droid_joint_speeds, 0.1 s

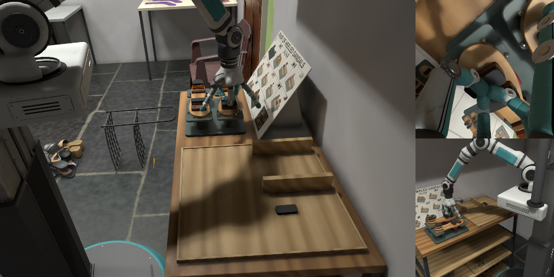R joints -22 56 89 0 35 -55, 599 222 892, 1 1 -100, 22 98 1, 0, tips 0 -6 126, 101 -33 140, 7 6 127, -6 5 127, -100 -33 139. Torso joints 815. Base. Camera 297 -762 1442, 17 81 -56, 97 -24 -4

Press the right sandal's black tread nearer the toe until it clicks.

[0.00, -0.05, 0.02, 0.00, 0.02, 0.01, 1.00, 0.000, 0.000, 0.000, 0.013, -0.006, -0.010, 0.000, 0.000, 0.000, 0.000, 0.000, 0.000, 0.025, 0.007, 0.013, -0.001, 0.000, 0.000, 0.00]
